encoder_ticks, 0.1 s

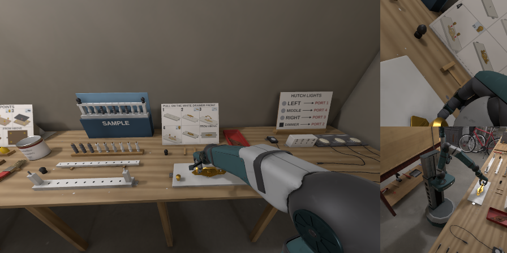R joints -28 7 119 16 0, 496 245 904, 0 0 -100, 89 46 0, 16, tips 15 25 124, 15 68 125, 7 45 69. Torso joints 476. Base. Head 12 31. Camera 28 191 1451, 84 17 -52, 20 -98 0
1735,2126,3407,2235,2049,16,15,25,124,15,68,125,7,45,69,476,0,0,2048,2179,2402

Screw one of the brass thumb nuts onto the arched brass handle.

1735,2127,3407,2235,2049,14,2,29,124,28,65,125,7,45,68,476,0,0,2048,2179,2403
